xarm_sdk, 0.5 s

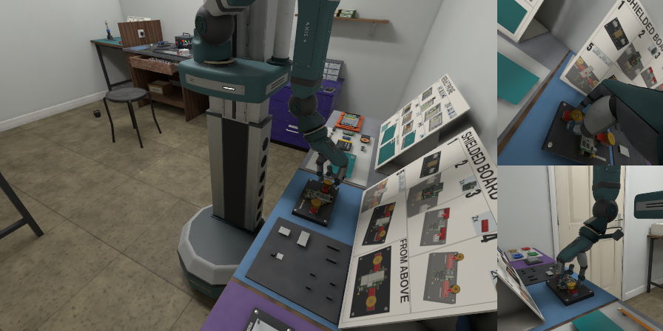R 144 435 48, 1 1 -100, 22 98 1, 14, tips 16 27 125, 15 68 126, 7 45 69. Base. Camera 742 462 483, -73 -35 -58, -46 89 4
arm.set_servo_cartesian([143.7, 435.4, 47.9, 179.3, 0.2, 167.4])
arm.set_gripper_position(128)
arm.move_thumb(16.3, 27.2, 124.5)
arm.move_index(14.6, 68.0, 125.5)
arm.move_middle(6.7, 45.3, 69.3)
base.move(0.0, 0.0, 0.0)

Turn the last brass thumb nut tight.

arm.set_servo_cartesian([144.0, 435.3, 48.2, 179.3, 0.1, 167.5])
arm.set_gripper_position(18)
arm.move_thumb(0.0, 36.7, 123.8)
arm.move_index(30.2, 59.1, 124.8)
arm.move_middle(6.7, 45.2, 68.9)
